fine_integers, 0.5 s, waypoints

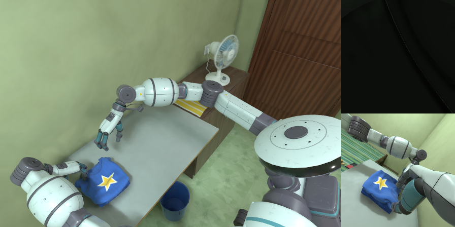R 848 156 191, 1 18 -98, 9 98 18, 56, tips 21 20 153, 30 96 155, 6 96 154. L 907 362 70, 0 1 -100, 10 99 1, 46, tips 22 -25 153, 30 -91 154, 6 -91 154. Camera 267 518 970, 40 -61 -69, -84 -54 0
84758,15573,19082,1437,31210,2829,5556,2111,1995,15300,2989,9584,15458,564,9596,15423,90655,36192,7021,-1587,-31336,-115,4551,2174,-2482,15302,2979,-9057,15434,571,-9091,15437

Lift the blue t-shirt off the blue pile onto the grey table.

84766,15565,19073,1438,31211,2829,5544,2096,2014,15304,2988,9604,15460,562,9615,15428,90657,36199,6716,-1581,-31333,-120,3611,2174,-2882,15302,2975,-8516,15451,571,-8587,15433
